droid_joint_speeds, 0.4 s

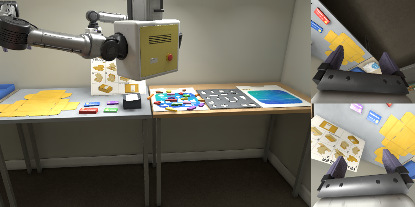R joints 102 15 -86 86 101 -98 73, 528 -2 403, 0 0 -100, 0 100 0, 94. L joints 6 103 12 108 108 -103 21, 366 514 446, 0 0 -100, 0 100 0, 94. Torso joints 389. Base. Camera -939 863 613, 67 -65 -36, -70 -71 -1

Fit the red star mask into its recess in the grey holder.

[0.00, 0.00, 0.00, 0.00, 0.00, 0.00, 0.00, 0.00, 0.00, 0.00, 0.00, 0.00, 0.00, 0.00, 0.00, 0.00, 0.000, -0.045, -0.055, -0.626]
